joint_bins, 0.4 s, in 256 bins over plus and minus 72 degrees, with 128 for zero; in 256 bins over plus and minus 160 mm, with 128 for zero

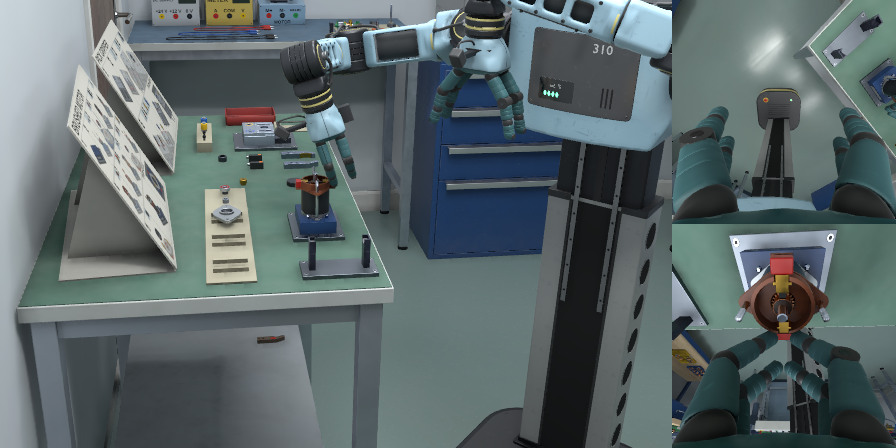R joints 32 75 -28 109 -82 103 -14, 376 -337 109, -21 25 -95, -72 -69 -2, 11, tips 19 -13 131, 19 14 131, -19 8 129, -19 -9 130. L joints 106 6 -80 84 -75 103 -9, 408 -51 273, 0 0 -100, 0 -100 0, 112, tips 19 66 131, 19 -66 131, -19 -66 131, -19 66 131. Torso joints 746. Base. Camera 1591 556 657, -74 -55 -40, -60 80 2

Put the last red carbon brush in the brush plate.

128 128 128 128 128 128 128 48 128 120 129 128 136 129 128 134 128 128 122 128 128 128 128 128 128 128 128 255 128 128 128 128 128 128 128 128 128 128 128 128 128 128 128 128
